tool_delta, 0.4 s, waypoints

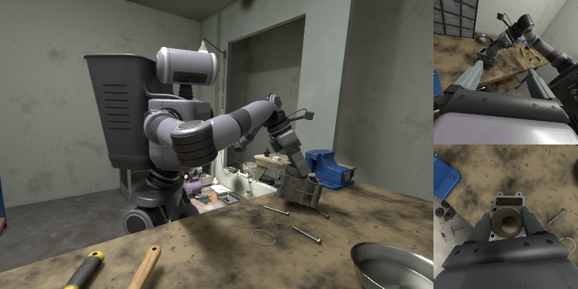R 260 169 628, 52 85 -4, -8 0 -100, 65. L 228 53 914, -12 20 -97, -97 -24 7, 94. Camera 297, 1 17 99, 100 -3 0

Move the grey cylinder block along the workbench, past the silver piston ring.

R531431531509500486491 L472459560532499511500
